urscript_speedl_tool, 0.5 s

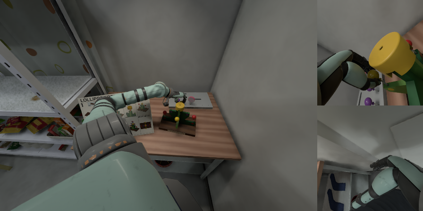R 245 583 -189, -12 27 95, 74 67 -10, 81, tips 13 -10 103, 18 89 104, 3 90 105. L 127 487 521, 28 95 14, -92 31 -23, 19, tips 13 -23 105, 17 -54 106, 4 -54 105. Base. Head 56 42. Camera 639, -4 70 72, 100 5 0

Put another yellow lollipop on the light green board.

speedl(in_tool([0.000, 0.000, 0.000, 0.00, 0.00, 0.00]), a=5) # right
rq_move(0) # right
set_thumb([0.000, 0.000, 0.000]) # right
set_index([0.000, 0.000, 0.000]) # right
set_middle([0.000, 0.000, 0.000]) # right
speedl(in_tool([0.001, 0.002, 0.002, 0.00, 0.00, -0.01]), a=5) # left
rq_move(241) # left
set_thumb([-0.002, 0.020, 0.005]) # left
set_index([0.001, -0.015, 0.004]) # left
set_middle([0.001, -0.005, 0.001]) # left
set_base([0.000, 0.000, 0.000])
set_head([0.00, 0.00])
